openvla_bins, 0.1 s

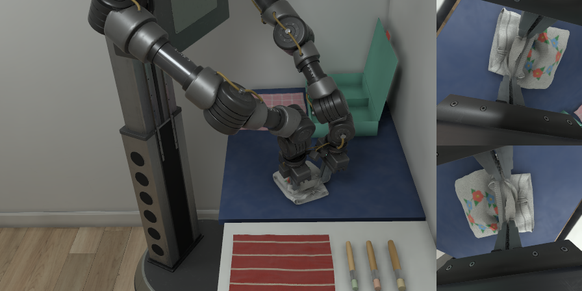R 235 121 1625, 12 65 75, 42 66 -63, 3. L 328 96 1644, -10 73 68, -39 -65 65, 3. Base. Camera 1093, -9 -81 -57

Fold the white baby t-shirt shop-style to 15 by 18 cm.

129 128 126 124 130 127 0 129 129 127 125 128 126 1 128 128 128
